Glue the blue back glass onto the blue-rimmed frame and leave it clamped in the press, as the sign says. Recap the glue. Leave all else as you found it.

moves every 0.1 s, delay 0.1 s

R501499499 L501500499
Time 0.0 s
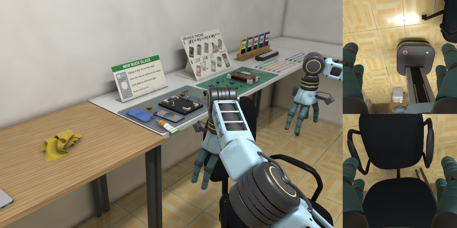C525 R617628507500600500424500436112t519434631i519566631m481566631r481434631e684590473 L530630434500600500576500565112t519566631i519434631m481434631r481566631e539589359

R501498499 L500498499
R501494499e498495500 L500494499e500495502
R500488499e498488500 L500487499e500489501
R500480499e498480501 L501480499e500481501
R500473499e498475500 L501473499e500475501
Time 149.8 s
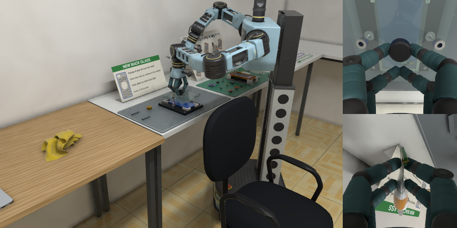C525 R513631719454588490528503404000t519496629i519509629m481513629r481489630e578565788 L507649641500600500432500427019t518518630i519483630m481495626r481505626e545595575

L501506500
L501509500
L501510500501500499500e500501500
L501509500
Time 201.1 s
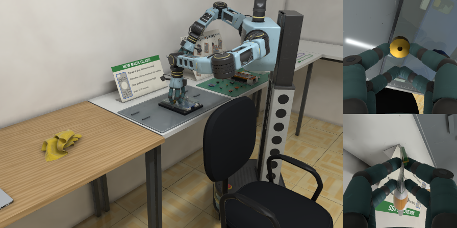C525 R513631719454588490528503404000t519496629i519509629m481513629r481489630e578565788 L506656625500600500548500588020t519518630i519482631m481494626r481506626e553592565

L493499493500566501500i500518493m500504499r500496499
L492499495500569501500t500489497i500517494m500503499r500497499
L491499496500570500500i500516494m500502499r500498499
L490499498500570500500t500490497m500501499r500498499e494496505
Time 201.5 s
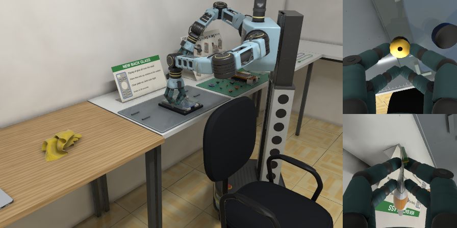C525 R513631719454588490528504404000t519496629i519509629m481513629r481489630e578565788 L503656623500600500592500539021t519518631i519481631m481494627r481507627e553591565

L490499501500570500500t500491497i500514495m500501500r500499500e493495506
L490499503500570500500t500492498i500513496m500499501r500501501
L491499504500567500500t500495498i500510497
L494499504500550500500t500498500i500503499m500500499r500500499
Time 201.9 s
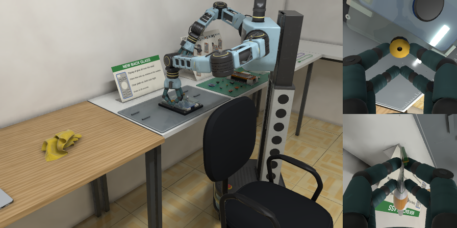C525 R513631719454588490528504404000t519496629i519509629m481513629r481489630e578565788 L499656623500600500591500459022t519518631i519481631m481492628r481508628e551590567

L498499503500530501500t500501500i500499500m500500499r500500499
Lt500503500i500497500m500497500r500502500
Lt500505500i500495500m500495501r500505501
L501499500500502500500t500506499i500495499m500489502r500511502
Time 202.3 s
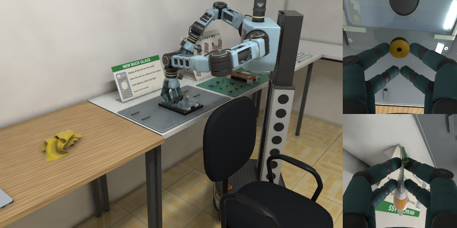C525 R513631719454588490528503404000t519496629i519509629m481513629r481489630e578565788 L499656624500600501577501437028t519521631i519478632m481490628r481509628e550590568

Lt500503500i500498500m500488503r500512503
Lm500490503r500510503
L501499500499496500500i500501500m500493502r500507502
L504500498500478500500
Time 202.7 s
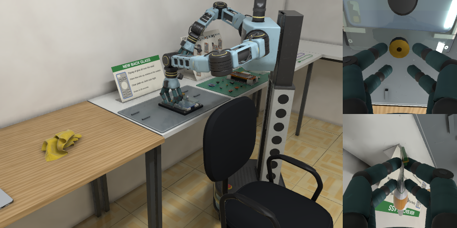C525 R513631719454588490528503404000t519496629i519509629m481513629r481489630e578565788 L499656624500600500577500437033t519525631i519475631m481479631r481521631e550590568

L507500497500457500500
L510500496500440500500m500498500
L512499497500431500500r500501500
L513499499500428500500
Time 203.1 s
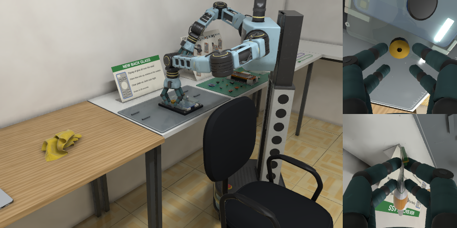C525 R513631719454588490528503404000t519496629i519509629m481513629r481489630e578565788 L501656623500600500598500482033t519525631i519476631m481476631r481523631e552591566

L513499501500427500500
L513500504500426500500e502500498
L511500506500426500500
L510499508500426500500
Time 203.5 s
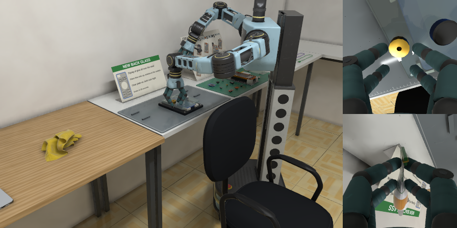C525 R513631719454588490528503404000t519496629i519509629m481513629r481489630e578565788 L504656624500600500583500556033t519525631i519476631m481476631r481524631e553591565

L508499509500429500500
L506499507500447500500
hold
hold
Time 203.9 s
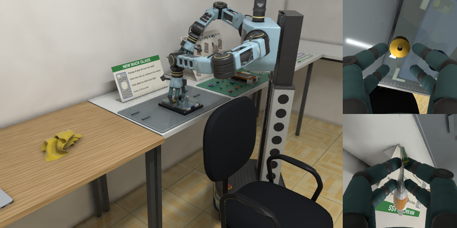C525 R513631719454588490528503404000t519496629i519509629m481513629r481489630e578565788 L506656626500600500538500592033t519525631i519476631m481476631r481524631e553592565

hold
hold
hold
Lt500495500i500505500m500505500r500495500
hold
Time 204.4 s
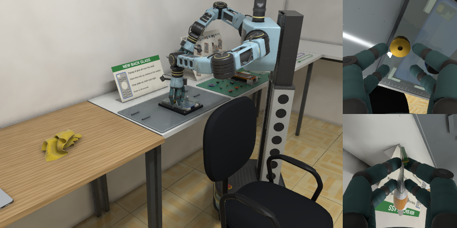C525 R513631719454588490528503404000t519496629i519509629m481513629r481489630e578565788 L506656626500600500532500595033t519525631i519476631m481476631r481524631e553592566

Lt500495500i500505500r500495500
Lt500499500i500505500m500504500r500495500
Ri501483492m501482492r501517492 Li500501500m500504500r500495500
Lm500504500r500495500
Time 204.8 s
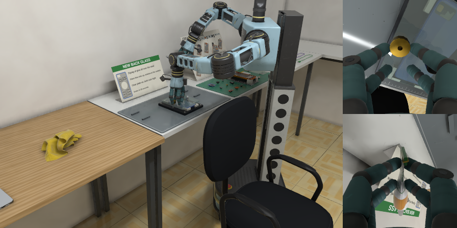C525 R513631719454588490528503404000t519496629i519509629m481513629r481489630e578565788 L506656626500600500532500595025t519521631i519480632m481481631r481518631e553592566

Li500500499m500504500r500495500
Rt499511494i501484491m501482491r501518491 Lm500504500r500495500
Lm500504500r500495500
Lm500504500r500495500
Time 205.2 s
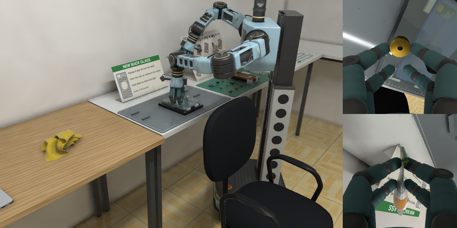C525 R513631719454588490528503404000t519496629i519509630m481513629r481489630e578565788 L506656626500600500532500595026t519521631i519479631m481485631r481512631e553592566

Lm500504500r500495500
Lm500504500r500495500
Lm500499500r500498500
Lt500491497i500512496m500510495r500490495
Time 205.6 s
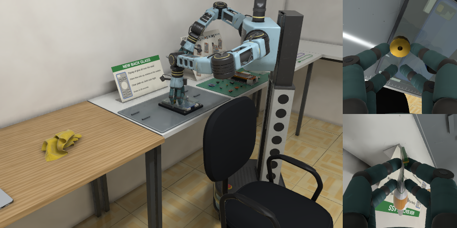C525 R513631719454588490528503404000t518496629i519509629m481513629r481489630e578565788 L506656626500600500532500595026t519521631i519479631m481490631r481507631e553592566

Lt500487495i500519493m500516492r500485491
hold
Lt500488496r500486493
Li500518493m500515493r500486492
Lt500488496
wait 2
L500499500500503501500t500484494i500524490m500520489r500480488
L500499499500511501500t500482493i500528487m500523486r500477485
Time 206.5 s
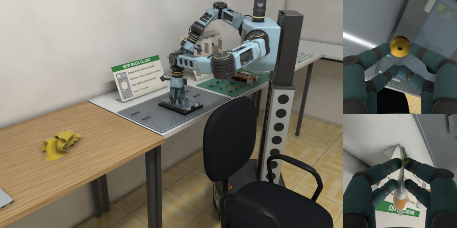C525 R513631719454588490528503404000t518496629i519509629m481513629r481489630e578565788 L506656626500600500532500595022t519519630i519481630m481493630r481504629e553592566

L499499498501518500500t500479491i500531484m500526483r500474482
L498499497501523500500t500477489i500534481m500529480r500472479
L498499497500525500500t500477489i500535480m500530479r500470478
L497499497500526500500
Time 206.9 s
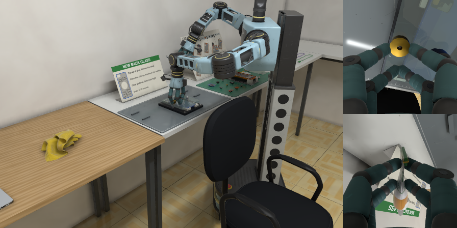C525 R513631719454588490528504404000t518496629i519509629m481513629r481489630e578565788 L506656625500600500548500588020t519518630i519481630m481493629r481503629e553592565

L497499497500527501500
L497499497500527500500
L497499498500527501500
L497499498500527500500
